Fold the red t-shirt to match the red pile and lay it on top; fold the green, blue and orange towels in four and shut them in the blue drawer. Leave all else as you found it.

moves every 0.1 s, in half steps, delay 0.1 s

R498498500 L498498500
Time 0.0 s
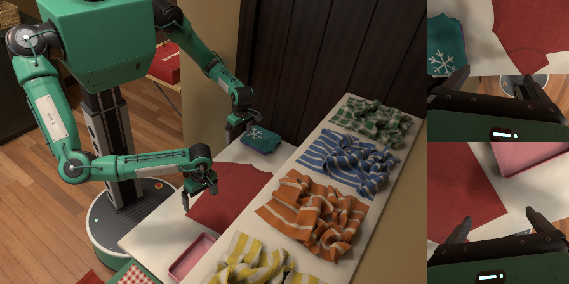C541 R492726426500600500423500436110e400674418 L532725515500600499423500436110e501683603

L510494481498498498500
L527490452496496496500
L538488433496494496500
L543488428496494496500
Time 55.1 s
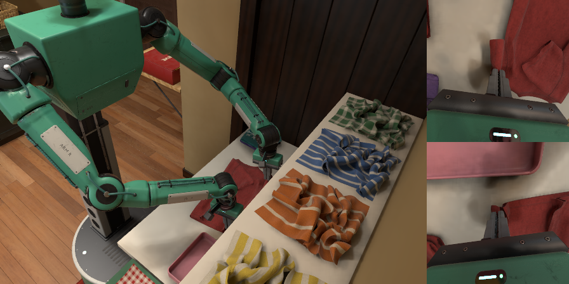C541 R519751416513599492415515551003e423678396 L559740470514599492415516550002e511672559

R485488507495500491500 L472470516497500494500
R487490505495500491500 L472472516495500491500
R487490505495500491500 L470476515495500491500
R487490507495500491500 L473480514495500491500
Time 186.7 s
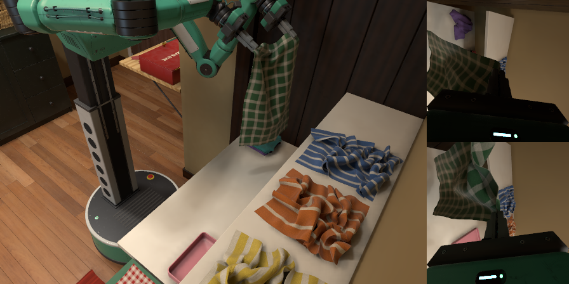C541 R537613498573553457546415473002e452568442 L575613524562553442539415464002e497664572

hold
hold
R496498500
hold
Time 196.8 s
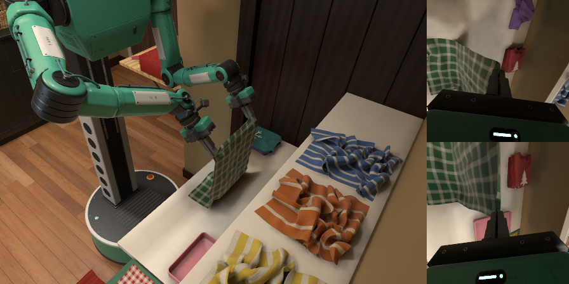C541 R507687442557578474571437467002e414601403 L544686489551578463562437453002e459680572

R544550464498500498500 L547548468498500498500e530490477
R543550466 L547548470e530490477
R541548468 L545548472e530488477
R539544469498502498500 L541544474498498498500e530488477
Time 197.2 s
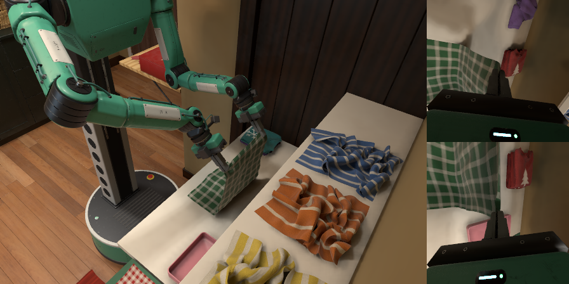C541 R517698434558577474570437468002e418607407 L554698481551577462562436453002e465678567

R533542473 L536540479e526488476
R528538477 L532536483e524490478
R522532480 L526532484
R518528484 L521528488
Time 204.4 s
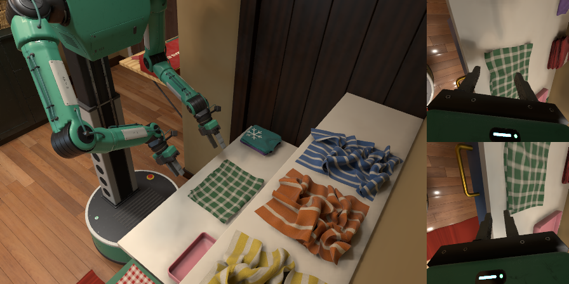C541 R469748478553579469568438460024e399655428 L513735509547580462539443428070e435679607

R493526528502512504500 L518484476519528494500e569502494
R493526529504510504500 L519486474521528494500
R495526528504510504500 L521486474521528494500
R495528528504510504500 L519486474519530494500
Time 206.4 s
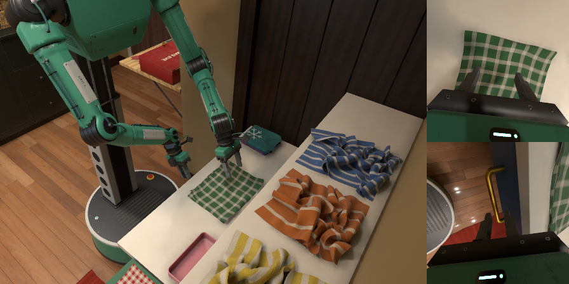C541 R475771495537588470569453445024e407666455 L526735471528592473434498424070e487671575

R502504504 L501498488504510498500
hold
L498498502500500500500
hold
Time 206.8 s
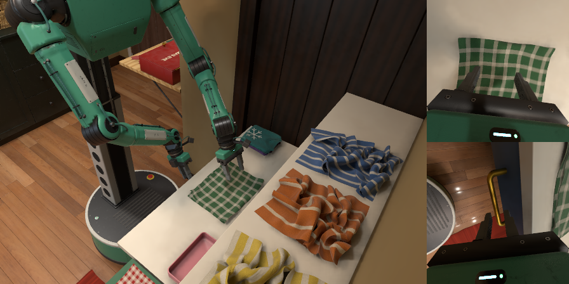C541 R476771495537588471569453445024e408666455 L527735469527593474431500427070e488670573

L498498500
hold
hold
R498500498 L496496498
hold
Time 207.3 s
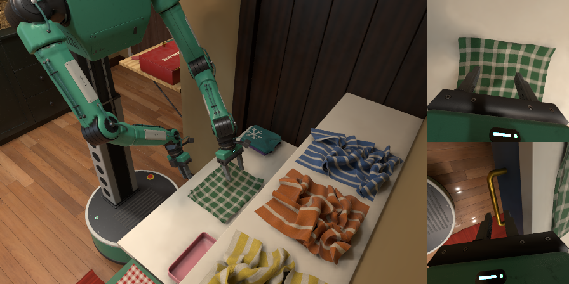C541 R476771495537588471569453445024e408666455 L526735469527593474431500427070e488670572

hold
R498498500
hold
R500502500
R505516494
R511532491500500500492
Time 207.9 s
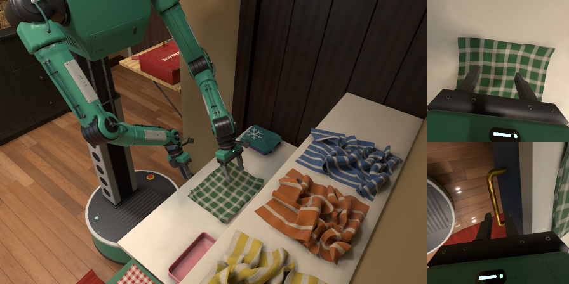C541 R476772495537588471569453445024e408666457 L526735469527593474431500427070e488670572

R515538489
R513536489
R507522491
hold
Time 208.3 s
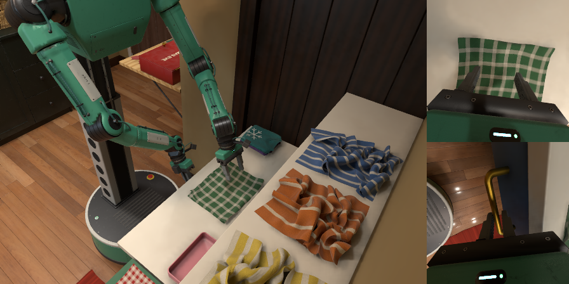C541 R479781492536588471569453445016e409668463 L526735469527593474431500427070e488670572

hold
hold
R491498507
R483498514e498500500
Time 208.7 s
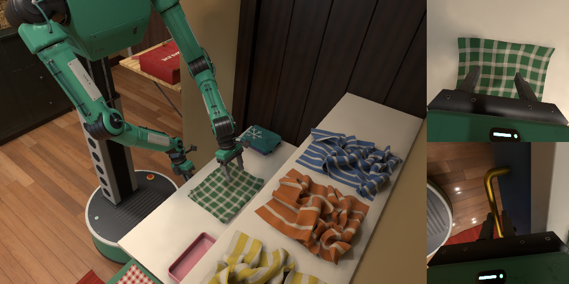C541 R479781492537588471569453445016e409668463 L526735469527593474431500427070e488670572

R470500523502500500500e494502497
R459500530504500502500
R454500536504500504500
R454500536503500506500
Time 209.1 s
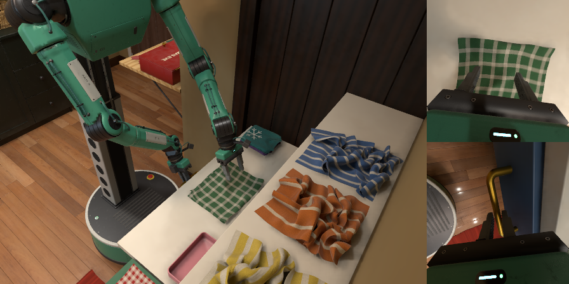C541 R473781497536589472570455445017e406669462 L526735469527593474431500427070e488670572

R452500538505500507500
R452502536506500505500
R452502536504500504500e486506503
R452502538503500506500
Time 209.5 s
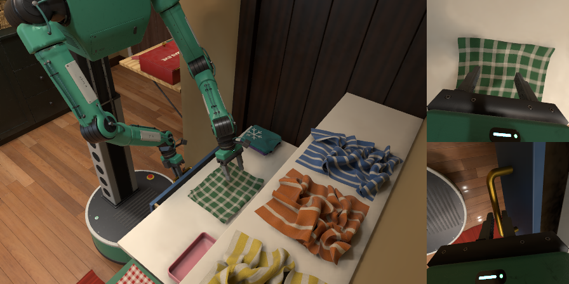C541 R463781505532591475571459443017e402671462 L526735469527593474431500427070e488670572

R452502538505500507500
R452502538505500507500
R452502536505500507500
R452500536505500507500
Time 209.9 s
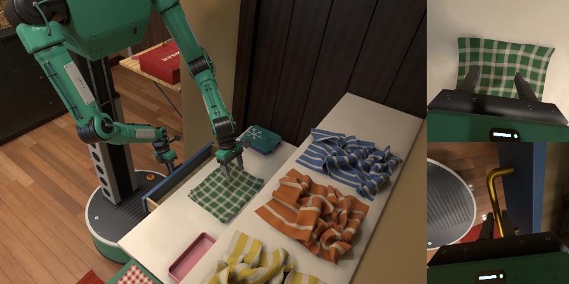C541 R453781513528593478573464442017e398673463 L526735469527593474431500427070e488670572

R452500536504500504500e487506507
R457502534504500504500e489506507
R472502521e494504503
Re498502500
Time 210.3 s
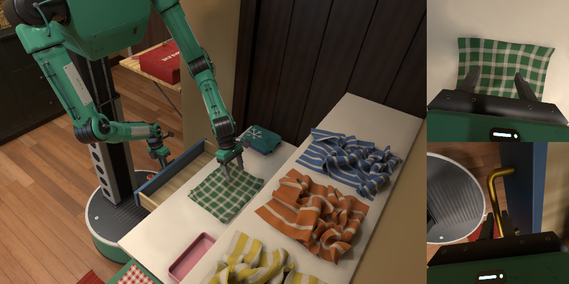C541 R445781520525595480574468441016e396674465 L526735469527593474431500427070e488670572

hold
hold
R485498511502500502500
R470498521504500504500
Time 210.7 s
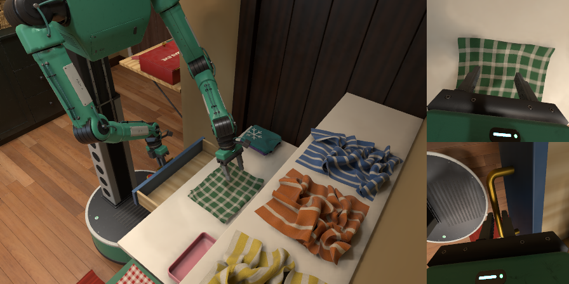C541 R443781521524595481575469441017e395674465 L526735469527593474431500427070e488670572

R461500529
R463500529504500502500
R463500529504500504500
R468500525
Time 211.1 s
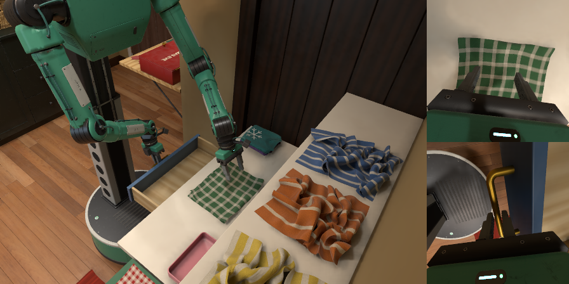C541 R436781527521596483575473440017e392676467 L526735469527593474431500427070e488670572

R478500516502500502500
hold
hold
R487498511502500502500e502498504
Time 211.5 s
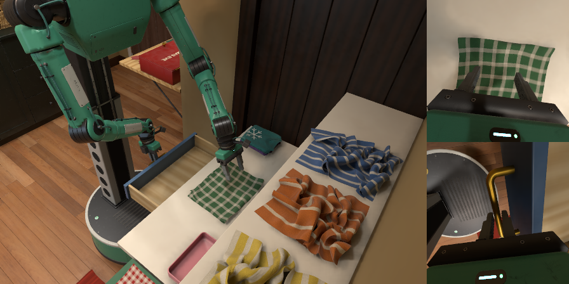C541 R433781529520597484576474440016e391676467 L526735469527593474431500427070e488670572

R476498520e497500508
R478498518
hold
hold
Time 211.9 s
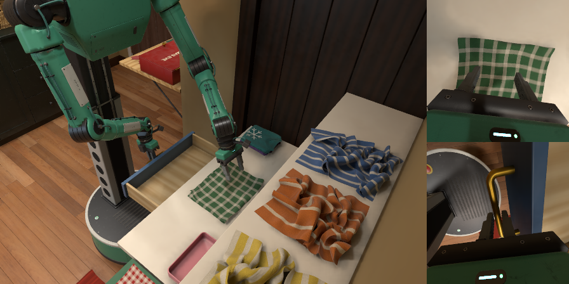C541 R430781531519597485576475440017e390676468 L526735469527593474431500427070e488670572

hold
R485500513502500502500
R474500520
R478500516
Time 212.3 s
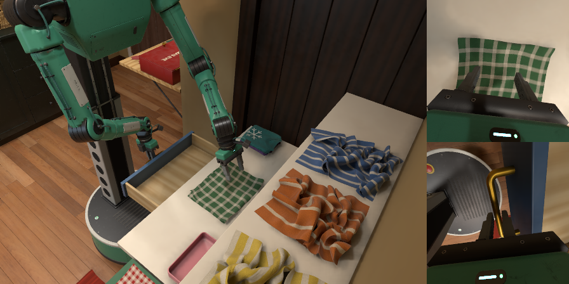C541 R427781533518597485576477440017e389677469 L526735469527593474431500427070e488670572

hold
R498500502
hold
R496500504
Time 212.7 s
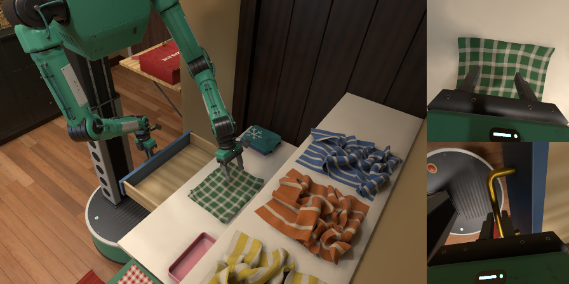C541 R427781534518597485576477440016e388677470 L526735469527593474431500427070e488670572

R485498511
R474498520502500502500
R478500516
hold
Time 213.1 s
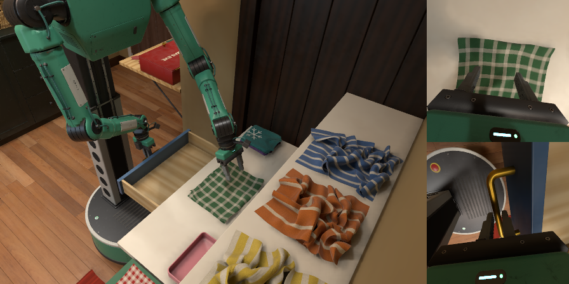C541 R423781537517598486577478440016e386678471 L526735469527593474431500427070e488670572

hold
hold
R487500509502500500500
R478498516502500502500
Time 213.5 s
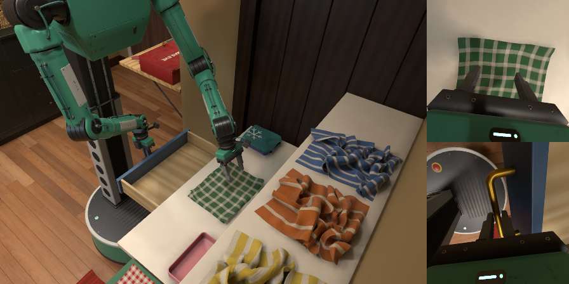C541 R423781537517598487577478439017e386678471 L526735469527593474431500427070e488670572

R481498514
hold
hold
hold
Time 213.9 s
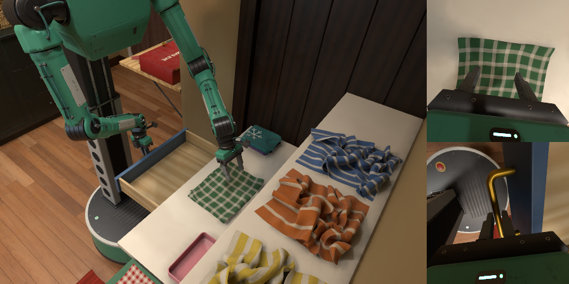C541 R420781539516598487577479439016e385678472 L526735469527593474431500427070e488670572

R487500509502500502500e502500500
R476500516e500502504
R481500514502502502500
R491500505
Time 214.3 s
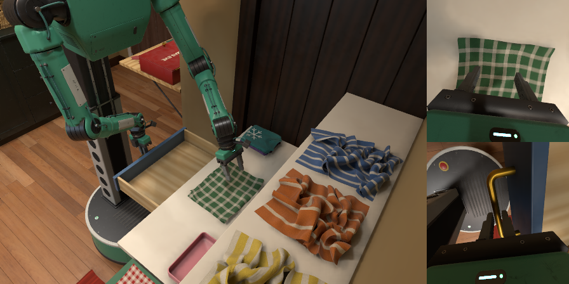C541 R417781541515598488577481439016e385679473 L526735469527593474431500427070e488670572

hold
hold
Le490504495
L496498500e469514489
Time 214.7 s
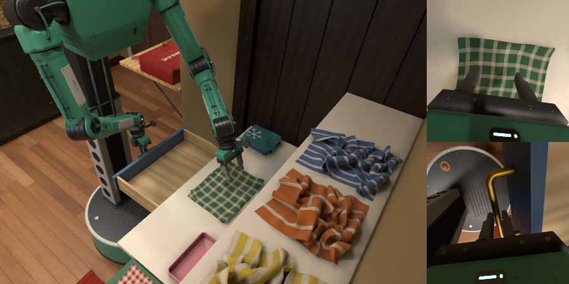C541 R417781541515598488577481439016e385679473 L527735469527593474431500427070e487670572

Le451520483
Le446520481
Le444518479
Le452514479
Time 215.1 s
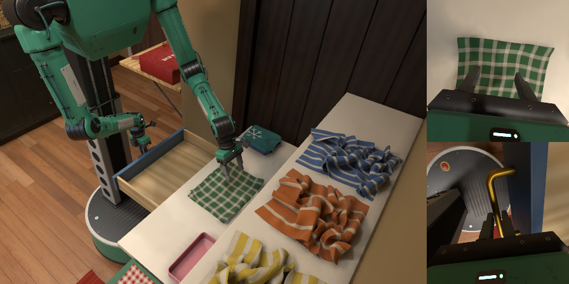C541 R417781541515598488577481439016e385679473 L526735469527593474431500427070e476675568

L498500500500500500500
hold
hold
hold
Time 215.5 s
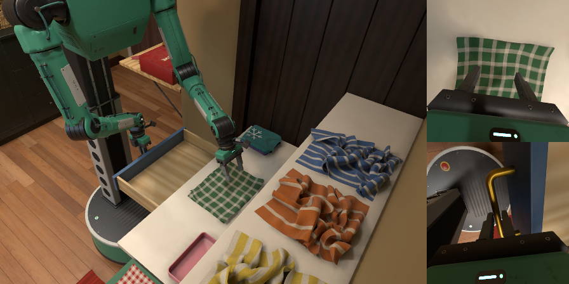C541 R417781541515598488577481439016e385679473 L526735469527593474431500427070e473675567

R494468503500500500510
R491436505 L498496502
R496424500 L495496508500496500500
R501426490e508490459 L493494513500490500500
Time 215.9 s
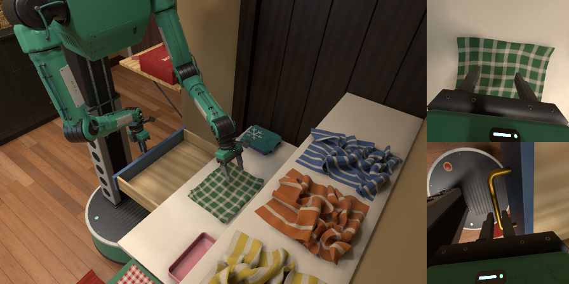C541 R417770542515598488577481439016e384678468 L526735469527593475432500427070e472676568

R505426488 L493494515500488498500
R508428483500500500540 L490496517500490498500
R514446457500510498540 L482496520500496500500
R521466428502520496522 L478496524500502500500
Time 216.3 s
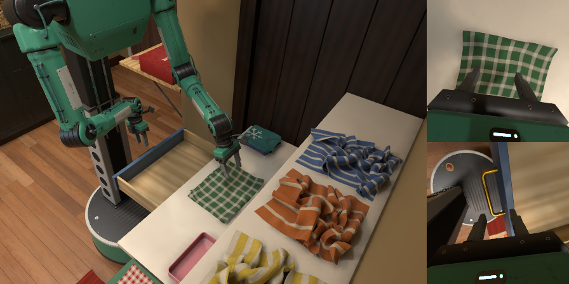C541 R419756536515598488575481436066e384675458 L524734473529593476437500422070e469677571

R526474412502526496500e485476426 L476498524500504500500
R526476412502526496500e486474430 L476500522500506500500
R526476414502526496500e480474434 L476500522500506500500
R524476414502526496500e476472437 L476498524500506500500
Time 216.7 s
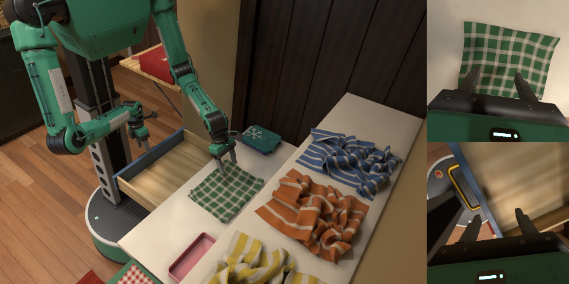C541 R425750516515598488560481422070e380670443 L519734478528593475434500425070e466679577

R524474416502524496500e477472442 L475498526500504500500
R526474414502524496500e477470442 L475498526500504500500
R524476414502526496500e477468446 L478500524500506500500
R524476414502526496500 L478498524500506500500
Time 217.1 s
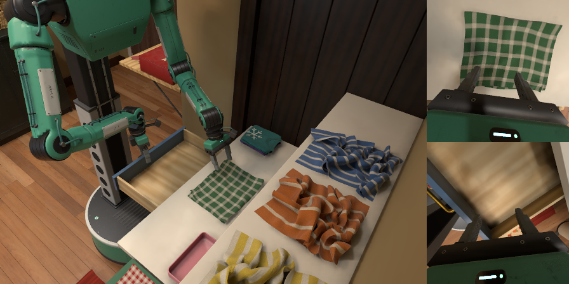C541 R430745497515598487543481412070e375663430 L514734483527593474431500427070e464679584

R526474414502526496500 L475500526500506500500
R526474416502524496500 L476500524
R524476416502524496500 L476498524500504500500
R521478422502524496500 L478498524500506500500
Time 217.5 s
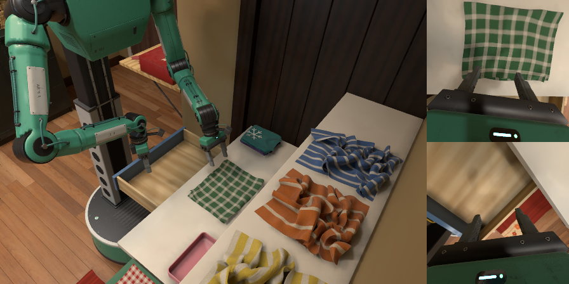C541 R436740478515598486525483405070e369656421 L509734489526593473429500430070e461680591

R514484453502514498500e494478475 L487498515
hold
R500498500
L500500502
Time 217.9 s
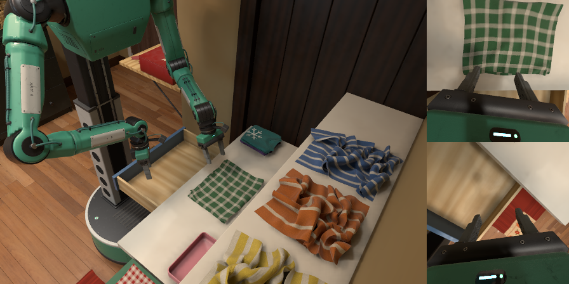C541 R438738472515598486519484403070e368654418 L507734490526593473427500431070e461680593

hold
hold
R500500504
R499500506 L500498504
hold
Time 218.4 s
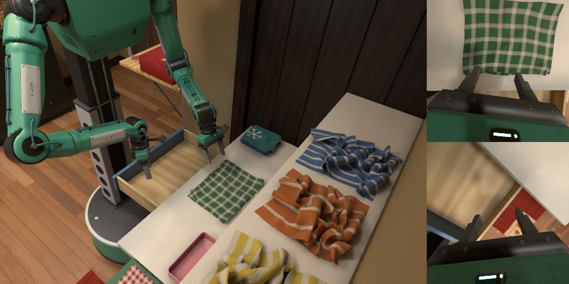C541 R438738472515598486519483403070e368654418 L507734491526593473427500431070e461680593

R498498502
hold
hold
R517498486502516498500 L488500501500502500500
R537498469504532496500 L476502500
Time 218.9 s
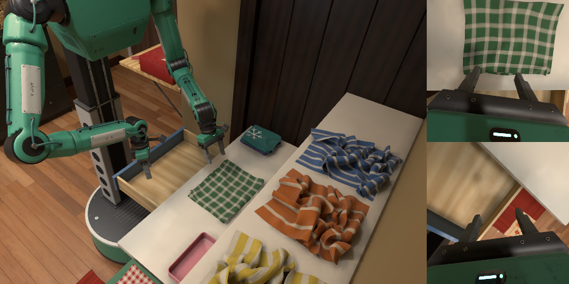C541 R440738471515598486514484402070e368654418 L506735491526593473427500432070e460680593

R542498462504536498500 L470502499500504500500
R542498462504536498500 L470502499
R542498464506536497500 L470502499500504500500
R541498466506534497500e516502503 L470502497
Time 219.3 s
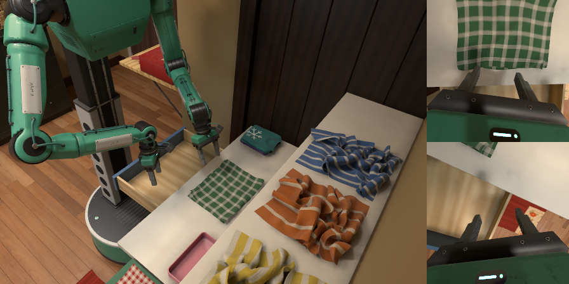C541 R449738462513598486486488402070e370655419 L500735490525593472425500434070e457680594

R541498466504534496500e520500504 L470500497500504500500
R544498464504536496500e520504506 L470500499
R542498464504536496500e519506508 L472502499500504500500
R542498464504536496500 L470502499
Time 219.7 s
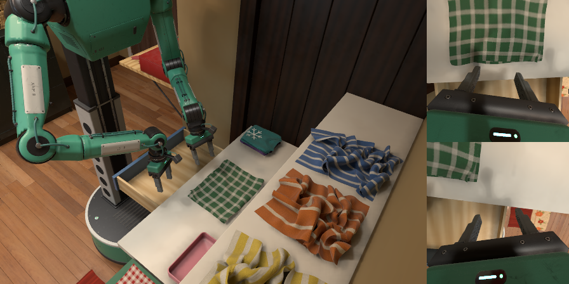C541 R459738454511598487460492409070e374656420 L494736490524593472423500436070e454681595

R542498464504534498500 L470502499500504500500
R542498464506534499500 L470502499
R544496464506536497500 L472502499500504500500
R542498464504536496500 L472502499
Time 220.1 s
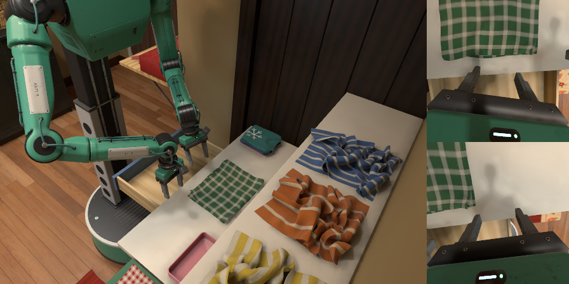C541 R468738445509599488436497423070e379657423 L487737489523593471422500438070e451681595

R541498466504536496500 L470502499498504500500
R545498468504532496500e537498511 L470502495
R563502490504520498500 L466504477500502500500
R581506514502506502500 L462508454
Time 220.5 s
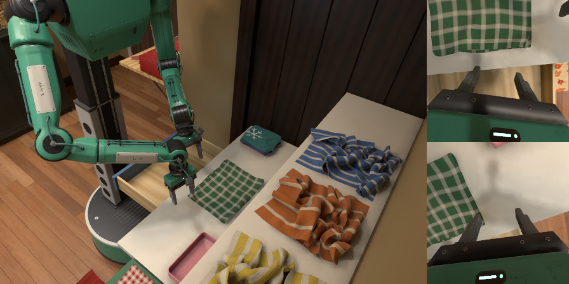C541 R482739440508599491420501440070e388657427 L479738485523593470420500440070e448681594

R592508525502500502500 L461510444
R584508524502500502500 L467510447
R551504517 L477504468
hold
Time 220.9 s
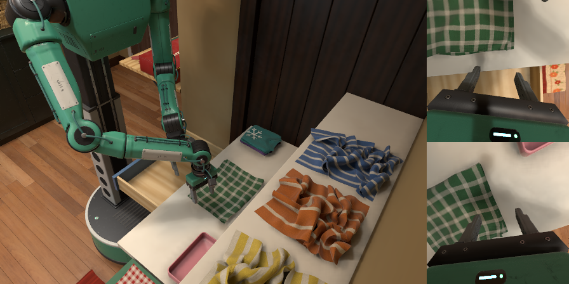C541 R497741443506599492420500440070e406657436 L474740476523593470420500439070e444682584

hold
hold
R498498502
hold
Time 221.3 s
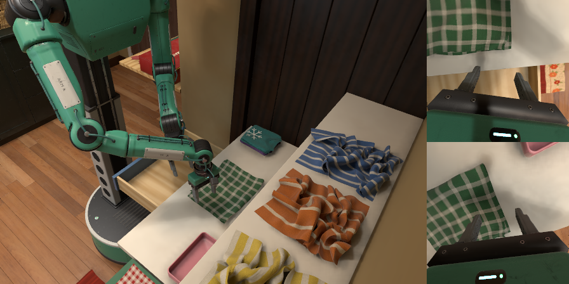C541 R496740443507599491420500440070e405657436 L474739476523593470420500439070e444682584

R500498502502500500500 L502500500
R500498500
R500498500
hold
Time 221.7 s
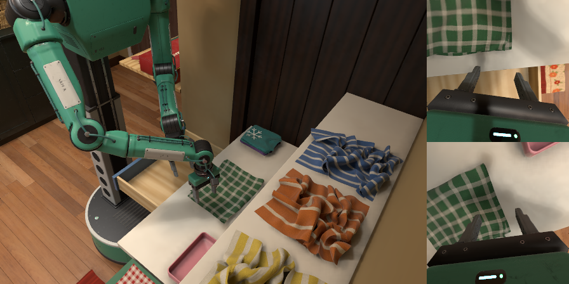C541 R497740443506600492420500440070e406657436 L474740476523593470420500439070e444682584

hold
B501500501
B507498511
B517495527
B527493544
